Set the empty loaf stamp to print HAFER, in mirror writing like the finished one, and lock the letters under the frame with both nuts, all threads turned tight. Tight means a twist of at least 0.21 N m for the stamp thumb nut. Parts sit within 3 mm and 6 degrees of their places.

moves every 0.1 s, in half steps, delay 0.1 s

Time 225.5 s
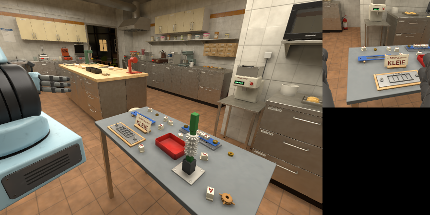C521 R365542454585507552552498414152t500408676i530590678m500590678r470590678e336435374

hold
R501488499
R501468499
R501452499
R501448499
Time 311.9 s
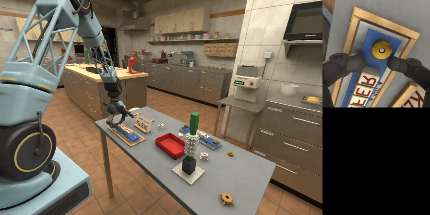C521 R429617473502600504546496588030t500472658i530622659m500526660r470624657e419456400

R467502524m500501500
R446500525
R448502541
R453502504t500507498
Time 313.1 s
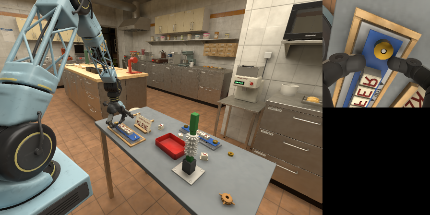C521 R428618472502600504546496588030t500472658i530622659m500526660r470624657e419456400

R475500525
R458500523m500501501
R459502530t500503499
R467502501t500505499
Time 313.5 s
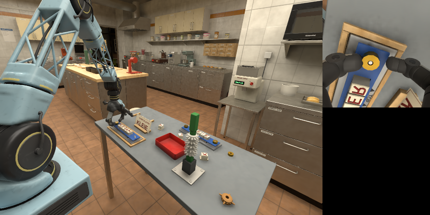C521 R423618478502600503546496589034t500468659i530622659m500525660r470624657e417459403

R476502465t500506499m500501500
R497500458t500504500
R523498477t500501500
R537500480t500499500
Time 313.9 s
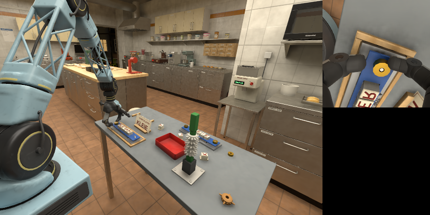C521 R421618474502600504546496588032t500473658i530622659m500529661r470624657e415457401

R537500477m500496499
R534500503
R531500537m500496498
R504500538m500499499
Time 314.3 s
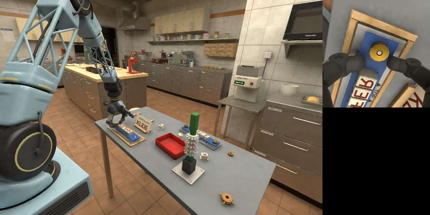C521 R428618473502600504547496588030t500472658i530622659m500526660r470624657e419457400

R473500521
R456500524m500501501
R459502530t500504499
R467500501
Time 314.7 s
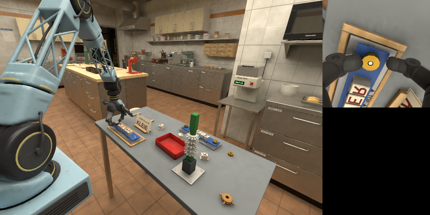C521 R423618478502600503546496589034t500468658i530622659m500525660r470624657e417459403

R475500466t500506499
R497500460t500505500
R525500477t500501500
R540502480t500499500m500499499
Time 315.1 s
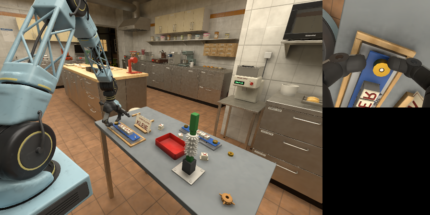C521 R422618474502600504546496589032t500474658i530622659m500528661r470624657e415457401

R535500476m500497498
R531500503
R530500535m500496498
R506500540m500499500
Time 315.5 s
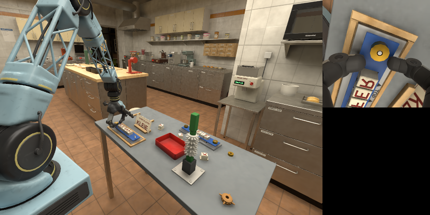C521 R428618473502600504547496588031t500472658i530622659m500526660r470624657e418457400

R476500521
R459500524
R456502530t500504499
R463502503
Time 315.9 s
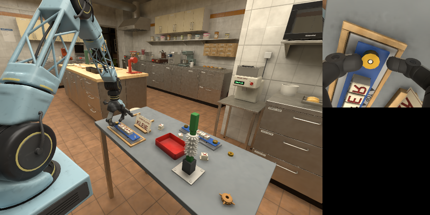C521 R424618478502600503546497589035t500467659i530622659m500526660r470624657e418459403

R475502466t500507499
R497500460
R524498479t500501500
R537500480t500499500
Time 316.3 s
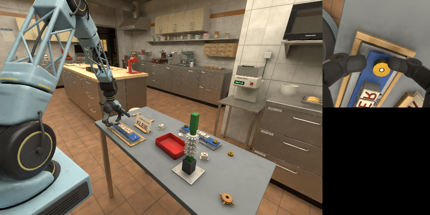C521 R420618474502600504546496589031t500474658i530622659m500528661r470624657e414457401

R535500476
R534498503m500496499
R531500537t500499500
R504502538m500499500
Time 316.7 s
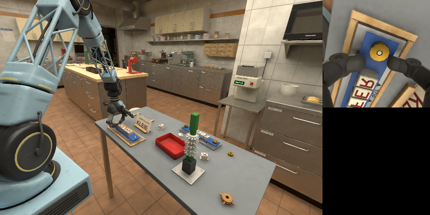C521 R428618473502600504547496588030t500473658i530622659m500526660r470624657e418457400

R473500521
R456500524m500501500
R458500534
R486502508t500505499
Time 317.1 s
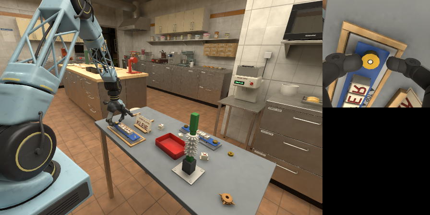C521 R424618478502600503546497589035t500467658i530622659m500525660r470624657e418459403

R511502477501496499500t500507499
R516500473504466499500t500507499
R507500487507434499500
R501500499506416500500
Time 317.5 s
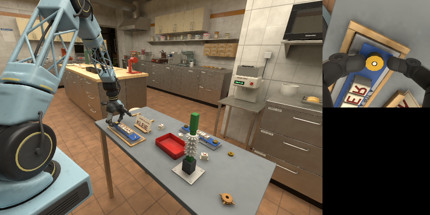C521 R424618476502600505532494595030t500473658i530622659m500526660r470624657e418458402

R501500499501418501500
R503502500500446500500
Rt500501500
hold
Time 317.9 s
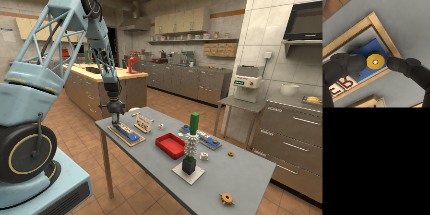C521 R424618476499600507486493599029t500474657i530622659m500526660r470624657e427457400

hold
R499500501t500499500i500503497m500498500
R497500503t500498500m500495500
hold
